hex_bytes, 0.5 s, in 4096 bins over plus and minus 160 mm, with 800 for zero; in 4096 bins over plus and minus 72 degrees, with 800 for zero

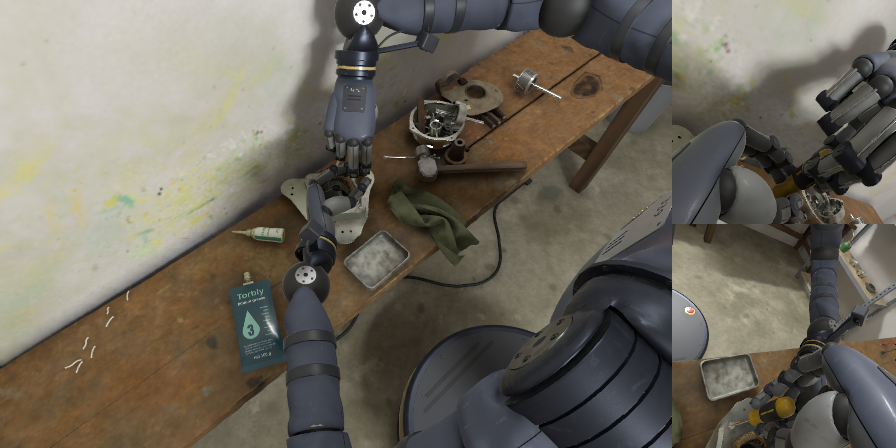R 23 590 495, -1 100 0, -11 0 -99, 27, tips 15 26 124, 24 68 125, 7 68 125, -10 40 66, -21 39 60. L 18 634 490, 77 8 64, 64 0 -77, 14, tips 15 -32 124, 24 -61 125, 7 -61 125, -10 -43 56, -22 -41 51. Base. Camera 783, -3 85 53, 100 3 0

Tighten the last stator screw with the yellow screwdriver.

800800800800800800FBF8038517EE8017A77FC8007BF7F58008008007FD8007EC800800800800800800FE9800800800800800800800800800800800800800800800800800800
